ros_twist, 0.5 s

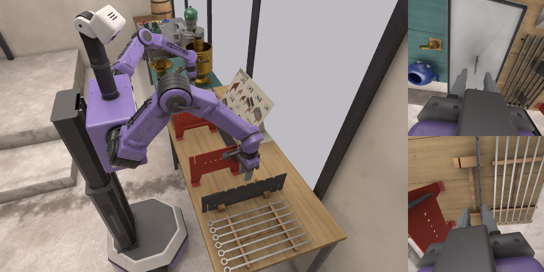R 499 -307 177, 0 0 -100, 10 -99 0, 30. L 503 551 103, 0 0 -100, -2 -100 0, 40. Base. Camera 163 -889 991, 20 71 -67, 95 -30 -3

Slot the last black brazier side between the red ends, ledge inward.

right_twist: {linear: {x: -0.002, y: -0.020, z: -0.021}, angular: {x: 0.01, y: 0.00, z: -0.13}}
right_gripper: {position: 0.030}
left_twist: {linear: {x: 0.000, y: 0.000, z: 0.000}, angular: {x: 0.00, y: 0.00, z: 0.00}}
left_gripper: {position: 0.040}
cmd_vel: {linear: {x: 0.000, y: 0.000}, angular: {z: 0.000}}
